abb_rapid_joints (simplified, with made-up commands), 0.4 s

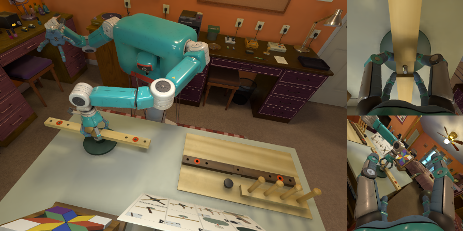R joints -2 54 33 131 116 -55 65, 373 -311 1114, 57 82 -7, 82 -57 -8, 126, tips 0 -73 123, 72 0 123, 0 72 123, -72 0 123. L joints 84 19 -66 63 -100 92 -58, 534 36 879, 0 1 -100, -46 -89 0, 51, tips 0 32 122, 32 0 122, 0 -32 122, -32 0 122. Torso joints 392. Base. Camera 802 525 1510, -63 -29 -72, -49 87 8
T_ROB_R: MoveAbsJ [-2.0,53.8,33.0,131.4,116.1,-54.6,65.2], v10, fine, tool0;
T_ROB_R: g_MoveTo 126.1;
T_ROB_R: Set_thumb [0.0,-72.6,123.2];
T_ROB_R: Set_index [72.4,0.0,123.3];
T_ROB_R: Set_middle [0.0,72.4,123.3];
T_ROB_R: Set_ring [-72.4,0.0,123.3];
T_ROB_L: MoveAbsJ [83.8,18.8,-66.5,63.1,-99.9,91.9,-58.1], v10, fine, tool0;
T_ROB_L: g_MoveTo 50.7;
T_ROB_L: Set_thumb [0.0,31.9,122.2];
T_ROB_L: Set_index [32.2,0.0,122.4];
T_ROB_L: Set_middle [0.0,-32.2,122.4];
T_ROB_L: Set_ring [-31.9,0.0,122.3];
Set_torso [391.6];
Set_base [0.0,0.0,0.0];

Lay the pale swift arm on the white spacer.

T_ROB_L: MoveAbsJ [83.1,18.6,-66.9,63.0,-100.4,91.2,-58.1], v30, fine, tool0;
T_ROB_L: g_MoveTo 35.8;
T_ROB_L: Set_thumb [0.0,8.8,113.2];
T_ROB_L: Set_index [-0.8,1.0,106.4];
T_ROB_L: Set_middle [1.0,0.8,106.4];
T_ROB_L: Set_ring [1.0,1.0,106.3];
